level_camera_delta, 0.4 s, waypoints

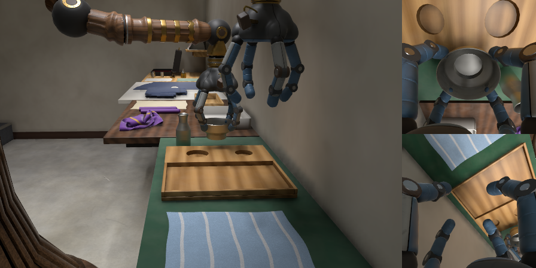R 128 108 725, 0 100 0, -26 0 96, 88, tips 0 -54 179, 54 0 179, 0 54 179, -54 0 179. L 52 257 1087, 0 100 0, -66 1 -75, 98, tips 0 58 178, 60 0 179, 0 -60 179, -58 0 179. Base. Camera 1159, 0 26 96, 100 -1 0

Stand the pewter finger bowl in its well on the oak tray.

R500500500500500500501t500500500i500500500m500500500r500500500 L437474412500500500485t500485496i478500494m500522494r522500494 B500500500
